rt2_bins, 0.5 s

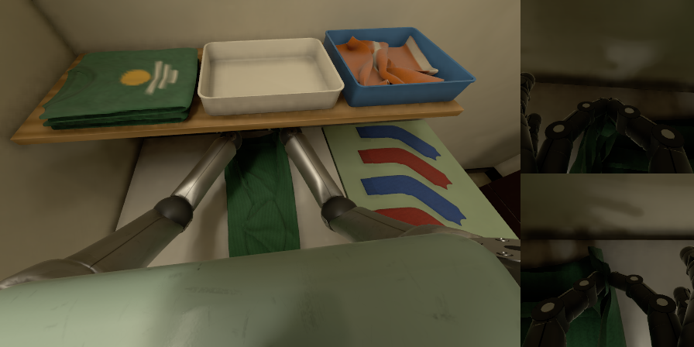R 728 -156 846, 57 -7 -82, 3 -99 10, 0, tips 0 -10 146, 23 78 145, 0 8 147, -23 78 145. L 757 50 851, 66 9 -75, 1 -99 -12, 0, tips 0 7 144, 23 -78 145, 0 -4 148, -23 -78 146. Base. Head -6 59. Camera 123 -8 1457, 51 -6 -86, -11 -99 0

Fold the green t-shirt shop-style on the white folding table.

0 128 123 127 128 128 128 255 128 128 128 128 128 128 128 128 128 128 128 128 135 108 115 128 126 133 254 128 128 128 128 128 128 128 128 128 128 128 128 128 128 128 128 128
